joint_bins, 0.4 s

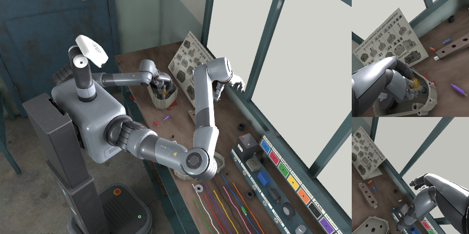R joints 51 101 -21 125 92 -79 46, 517 -299 450, 0 0 -100, 100 0 0, 96, tips 17 -13 122, 29 106 123, 6 107 125, -18 107 121. L joints 25 40 -38 116 24 -78 44, 567 126 128, -2 0 -100, -98 18 2, 28, tips 16 -22 123, 25 -67 124, 6 -66 124, -13 -42 57. Torso joints 687. Base. Camera -293 -779 1303, 49 45 -75, 72 -69 5

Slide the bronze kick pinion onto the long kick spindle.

128 128 128 128 128 128 128 255 128 128 128 128 128 128 128 128 128 128 128 128 123 124 121 115 122 140 127 36 128 128 128 128 128 128 128 130 128 128 127 127 128 128 128 128
